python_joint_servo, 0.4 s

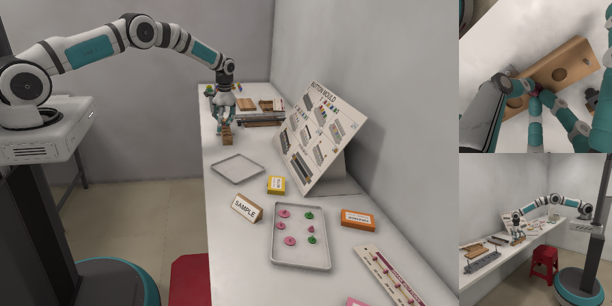R joints -36 68 51 0 61 38, 643 419 850, 0 0 -100, 100 -4 0, 12, tips 0 -15 146, 105 -34 135, 8 10 147, -8 11 147, -105 -34 135. Torso joints 700. Base. Camera 478 -809 1366, 13 87 -48, 99 -15 0
arm.servo_j([-0.623, 1.183, 0.889, -0.002, 1.068, 0.664])
arm.gripper.move(0.012)
arm.move_thumb(0.000, -0.015, 0.146)
arm.move_index(0.105, -0.034, 0.135)
arm.move_middle(0.008, 0.010, 0.147)
arm.move_ring(-0.008, 0.011, 0.147)
arm.move_little(-0.105, -0.034, 0.135)
torso.move(0.700)
base.move(0.000, 0.000, 0.000)

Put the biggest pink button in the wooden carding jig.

arm.gripper.move(0.026)
arm.move_thumb(0.000, -0.020, 0.146)
arm.move_index(0.112, -0.036, 0.130)
arm.move_middle(0.012, 0.017, 0.147)
arm.move_ring(-0.012, 0.018, 0.147)
arm.move_little(-0.112, -0.036, 0.130)
